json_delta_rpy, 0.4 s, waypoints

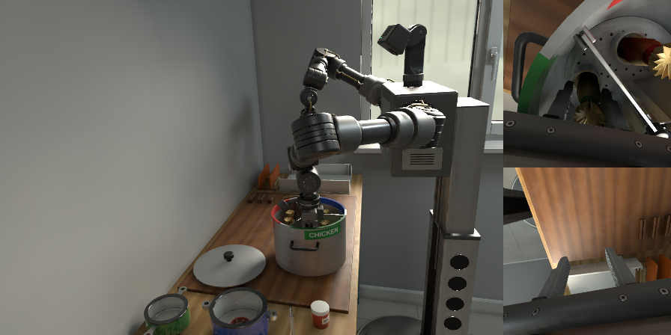R 420 -169 314, 0 0 -100, 100 0 0, 54. L 394 305 124, 1 0 -100, 10 -100 0, 41. Base. Camera 298 1315 709, 25 -92 -31, -97 -23 -9

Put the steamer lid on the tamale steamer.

{"right": {"position": {"x": -0.1, "y": -0.2, "z": 0.0}, "rotation": {"roll": 0.9, "pitch": -0.2, "yaw": 0.0}}, "left": {"position": {"x": 0.3, "y": -0.1, "z": 3.8}}}
